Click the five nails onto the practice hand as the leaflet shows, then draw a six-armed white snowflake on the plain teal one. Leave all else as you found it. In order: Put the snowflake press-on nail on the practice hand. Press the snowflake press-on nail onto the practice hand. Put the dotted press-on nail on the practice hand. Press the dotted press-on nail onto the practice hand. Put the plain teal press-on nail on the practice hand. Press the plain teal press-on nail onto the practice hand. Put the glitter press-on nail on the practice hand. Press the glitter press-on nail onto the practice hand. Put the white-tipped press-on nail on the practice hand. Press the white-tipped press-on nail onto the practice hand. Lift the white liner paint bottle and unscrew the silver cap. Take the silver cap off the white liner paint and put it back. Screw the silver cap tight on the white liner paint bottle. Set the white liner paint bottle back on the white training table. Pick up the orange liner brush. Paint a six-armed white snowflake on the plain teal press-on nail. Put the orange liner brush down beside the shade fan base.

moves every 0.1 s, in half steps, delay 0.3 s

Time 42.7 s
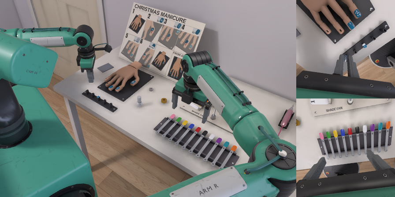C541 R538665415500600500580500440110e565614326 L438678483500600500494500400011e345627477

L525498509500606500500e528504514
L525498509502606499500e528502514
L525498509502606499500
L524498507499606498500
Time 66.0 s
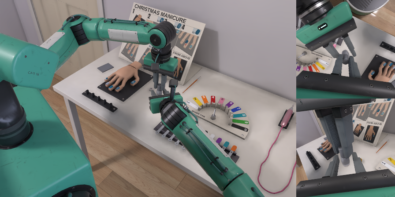C541 R511662443480531593598500522035e567651311 L512653439500600500409500541016e432616484

hold
R499498498500500500495
hold
R499498498500500500495
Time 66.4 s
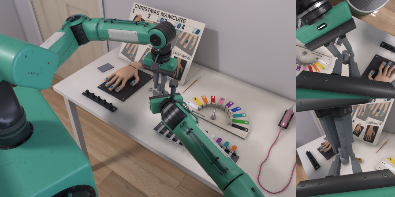C541 R512662443479531593598500522025e567651311 L512653439500600500409500541016e432616484

hold
hold
hold
R499498498502500499495
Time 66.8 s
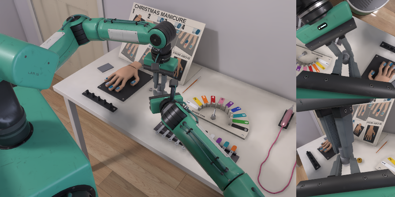C541 R511662443479531593598500522019e567651311 L512653439500600500409500541016e432616484

hold
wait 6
L497498499500454500500
L497498499500408500500
R501496497 L499498498500386500500
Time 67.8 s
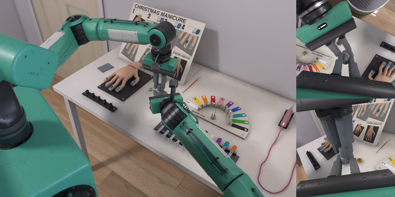C541 R511662443479531593598500522019e567651311 L512653439500600501409500541016e432616484

L499498498501384502500e502490499
R501498497500502500500 L499498498501384502500
R499498498 L497500499503386501500e497486499
R499498498 L497500499503386501500
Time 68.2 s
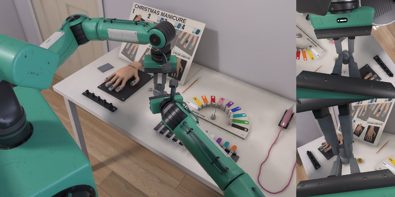C541 R511662443479531593597500523019e567650311 L512653439500600500400500491016e432616484

L497498499500386500500
L497498499500386500500e497486499
L496500497501386502500
L498500496501386502500
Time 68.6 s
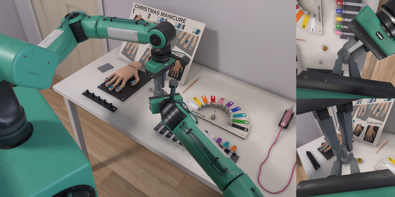C541 R511662443479531593598500522019e567651311 L512653439500600500440500420016e431613484

L499500498501386502500
L497500499501386502500
L496500497503386501500e499486498
L496500497503386501500
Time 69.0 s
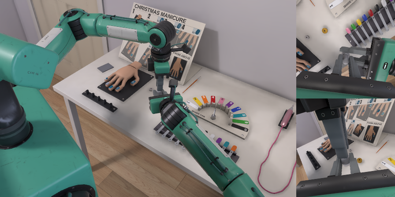C541 R511662443479531593598500522019e567651311 L512653439500600500519500402016e431611483

L498500496500386500500
L499500498500386500500e501488497
L497500499501386502500
L496500497501386502500e500482496
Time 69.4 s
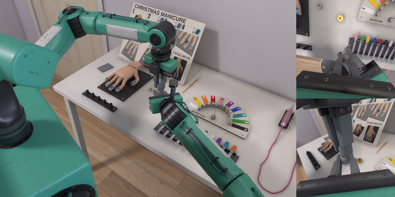C541 R511662443479531593598500522019e567651311 L512652439500600500585500448016e430608483

L498502496501394502500
L498500496501434502500
L499500498500474500500
hold
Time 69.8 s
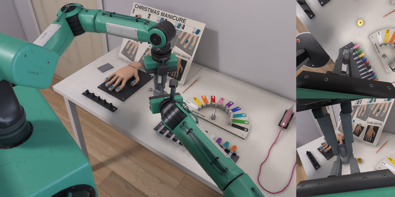C541 R511662443479531593598500522019e567651311 L512653439500600500596500528016e430605483

hold
L496502497501502502512
hold
hold
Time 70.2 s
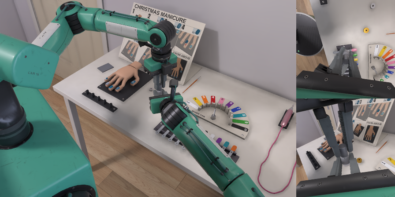C541 R512662443479531593598500522019e567651311 L512652439500600500583500556016e429604483

hold
hold
L499496498
L500494500499508498500
L500496500499546498500
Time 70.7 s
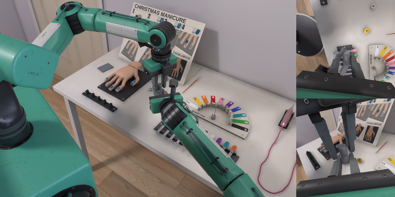C541 R512661443480531593598500522019e567651311 L511653439500600500583500555028e430604482

L499498498500588500500e505512502
L499498498500610500500
L499498498500614500500
L499500498500614500500e507516501
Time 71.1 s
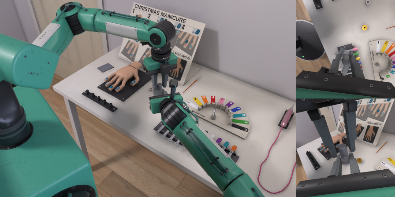C541 R511662443479531593598500522019e567651311 L512652439500600500594500535028e429604483

L499498498500614500500
L499496498500614500500
L499498498498614501500e503512501
L499500498498614501500
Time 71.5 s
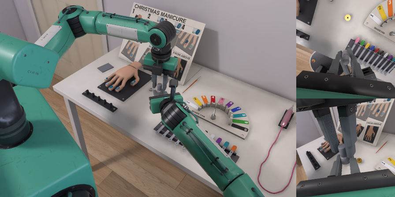C541 R512662443479531593598500522019e567651311 L512653439500600500589500455028e430608483

L499498498500614500500
L498498496500614500500
L499498498500614500500e504508500
L499500498500614500500
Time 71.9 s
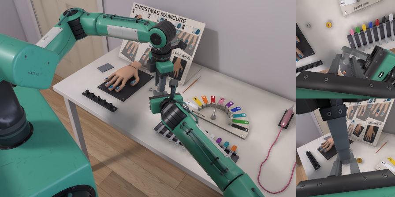C541 R512662443479531593598500522019e567651311 L512652439500600500527500404028e431610483

L499498498499614498500
L497498499498614501500
L497498499500614500500e506512499
L499498498500614500500
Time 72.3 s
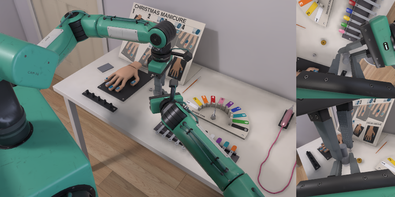C541 R512662443479531593598500522019e567651311 L512652439500600500447500415028e431612483

L499498498500614500500e506510499
L499498498500614500500
L499498498499606498500e500506500
L499500498500568500500
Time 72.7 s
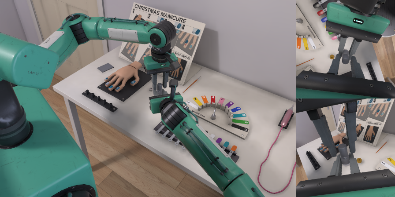C541 R512662443479531593598500522019e567651311 L512652439500600500402500481028e432615484

L497498499500526500500
hold
L499498498500500500494
hold
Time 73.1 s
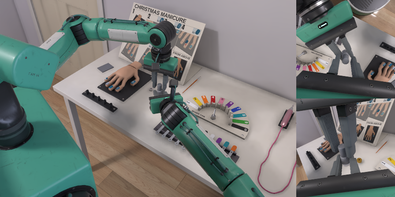C541 R512662443479531593598500522019e567651311 L512653439500600500409500541028e432616484

hold
hold
L497498499500500500494
hold
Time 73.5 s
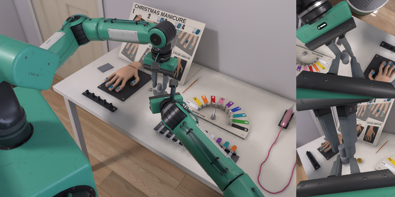C541 R512662443479531593598500522019e567651311 L512652439500600500409500542028e432616484

L499498498500500500494
L499498498
hold
L497494499
